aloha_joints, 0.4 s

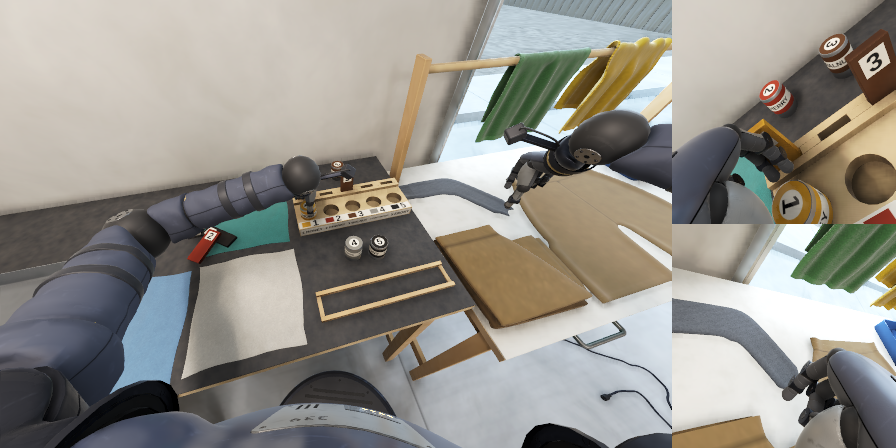R joints 122 67 -122 108 -113 66 -113, 560 -369 1033, 0 1 -100, 94 -35 0, 38, tips 15 10 124, 15 83 126, 6 44 74, -10 40 66, -22 39 60. L joints 66 31 -71 106 31 -98 82, 579 128 936, 5 2 -100, -94 -34 -6, 56, tips 15 -11 125, 24 -82 125, 6 -82 125, -10 -40 66, -22 -39 59. Torso joints 685. Base. Head 5 50. Camera 127 7 1393, 64 6 -77, 9 -100 0
[1.146, 0.546, -1.232, 1.846, 0.536, -1.712, 1.434, 0.58, 0.015, -0.011, 0.125, 0.024, -0.082, 0.125, 0.006, -0.082, 0.125, -0.010, -0.040, 0.066, -0.022, -0.039, 0.059, 2.127, 1.166, -2.122, 1.889, -1.965, 1.158, -1.978, 0.40, 0.015, 0.010, 0.124, 0.015, 0.083, 0.126, 0.006, 0.044, 0.074, -0.010, 0.040, 0.066, -0.022, 0.039, 0.060, 0.685, 0.000, 0.000, 0.000, 0.086, 0.871]

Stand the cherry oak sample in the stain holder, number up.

[1.184, 0.709, -1.159, 1.984, 0.680, -1.641, 1.296, 0.58, 0.015, -0.011, 0.125, 0.024, -0.082, 0.125, 0.006, -0.083, 0.125, -0.010, -0.040, 0.065, -0.021, -0.039, 0.059, 2.128, 1.165, -2.122, 1.892, -1.966, 1.160, -1.975, 0.40, 0.015, 0.010, 0.124, 0.015, 0.083, 0.126, 0.006, 0.044, 0.074, -0.010, 0.040, 0.066, -0.022, 0.039, 0.060, 0.686, 0.000, 0.000, 0.000, 0.088, 0.872]
